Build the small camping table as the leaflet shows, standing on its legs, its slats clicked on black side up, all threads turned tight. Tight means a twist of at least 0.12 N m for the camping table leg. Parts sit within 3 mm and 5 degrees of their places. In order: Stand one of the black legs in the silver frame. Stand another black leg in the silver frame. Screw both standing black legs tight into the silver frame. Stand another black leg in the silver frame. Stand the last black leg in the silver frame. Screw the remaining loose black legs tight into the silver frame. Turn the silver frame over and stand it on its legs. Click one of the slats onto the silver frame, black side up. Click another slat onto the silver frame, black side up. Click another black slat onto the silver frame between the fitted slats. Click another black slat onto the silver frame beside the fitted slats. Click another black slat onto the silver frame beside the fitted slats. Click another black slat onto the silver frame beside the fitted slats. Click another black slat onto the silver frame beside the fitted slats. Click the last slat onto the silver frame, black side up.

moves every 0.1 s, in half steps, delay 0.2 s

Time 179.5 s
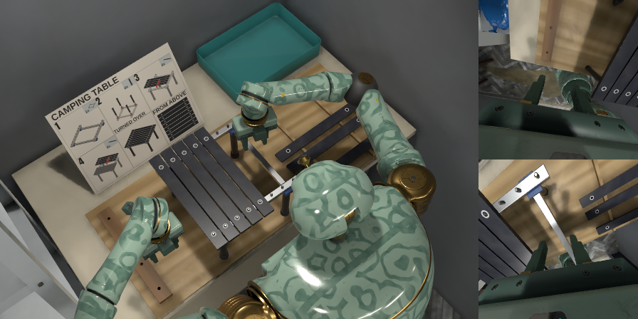C560 R504832458499600500595501532045e571793473 L446823375500600501580500560050e421770307

R568528554500536500500
R565530552500538500500
R565536550500538498500
R565540550500536498500
R563542550500536500500
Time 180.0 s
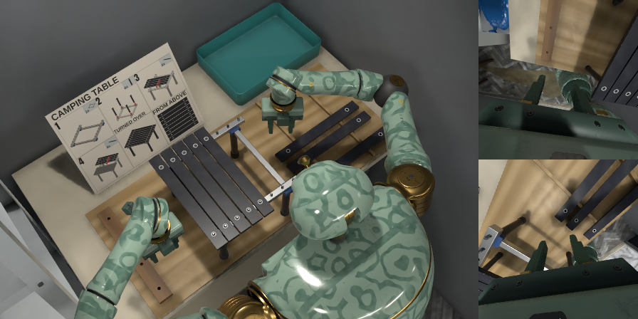C560 R523839473499600499600501498045e592799475 L446823375500600501580500560050e421771307

R563542548500536500500
R565542548502536498500
R565542550502536498500
R563542550500538500500
R565542550500538500500
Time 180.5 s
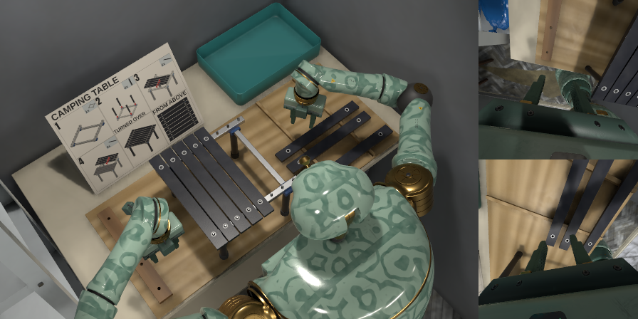C560 R540850486499600500594500465045e609804472 L446823375500600501580500560050e421771307

R565540550502536500500
R565542548502536500500
R563542548500536500500
R561540548500536500500
R552534540500530500500
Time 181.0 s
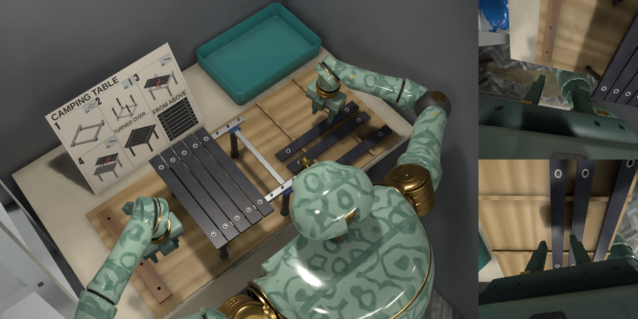C560 R557862499499600500576500435045e621807467 L446823375500600501580500560050e421771307

R540524529500522500500
R524514517502512498500
R509504507502506498500
R502502500500502500500
R500500500
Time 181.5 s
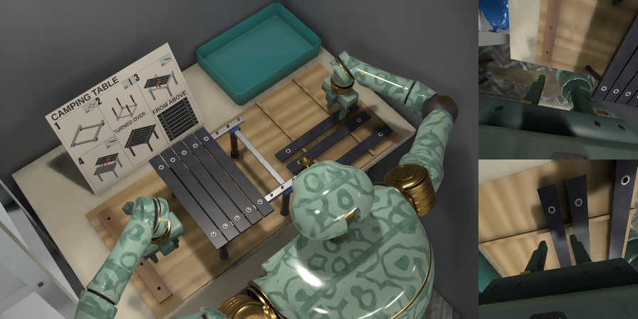C560 R567869508499600500561500421045e625808465 L446823375499600500580500560050e421771307

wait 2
R500498498
hold
R500506498
R498520498500498500500
R496530499
